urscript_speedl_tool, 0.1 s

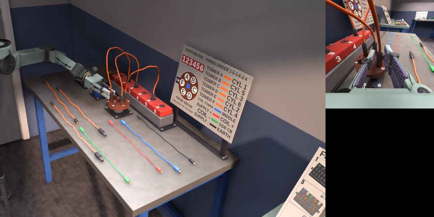R -218 801 1530, 77 18 -62, -62 0 -78, 24. Base. Camera 909, 3 50 87, 100 -7 0

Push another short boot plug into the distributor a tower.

speedl(in_tool([0.025, 0.005, -0.112, 0.00, 0.00, 0.00]), a=5)
rq_move(205)
set_base([0.000, 0.000, 0.00])
